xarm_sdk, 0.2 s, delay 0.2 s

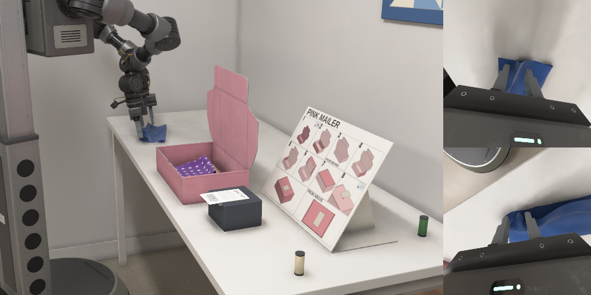R 402 -36 808, 11 -11 -99, 61 79 -2, 33. L 535 98 808, 11 -11 -99, 78 -60 15, 33. Base. Camera -855 -1849 1412, 66 70 -29, 73 -69 1
right.set_servo_cartesian([402.3, -36.4, 807.7, -178.7, 8.8, 142.5])
right.set_gripper_position(252)
left.set_servo_cartesian([535.0, 98.3, 807.5, 171.2, 1.0, 52.4])
left.set_gripper_position(253)
base.move(0.0, 0.0, 0.0)

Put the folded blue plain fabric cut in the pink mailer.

right.set_servo_cartesian([400.0, -37.2, 834.0, -179.3, 8.1, 142.4])
left.set_servo_cartesian([531.2, 102.0, 833.4, 171.7, 0.9, 53.6])
